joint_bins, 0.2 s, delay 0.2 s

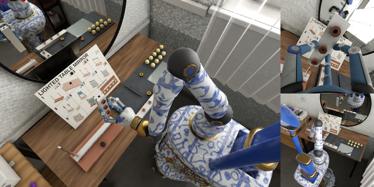R joints -18 34 39 140 -136 96 -113, 486 253 254, 100 7 0, 7 -100 1, 40, tips 0 -37 147, 19 14 144, -19 14 144. Torso joints 469. Base. Camera 171 421 905, 30 -41 -86, -80 -60 0

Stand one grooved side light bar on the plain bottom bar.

105 147 100 122 125 135 147 45 128 128 128 128 128 128 128 128 128 128 128 128 128
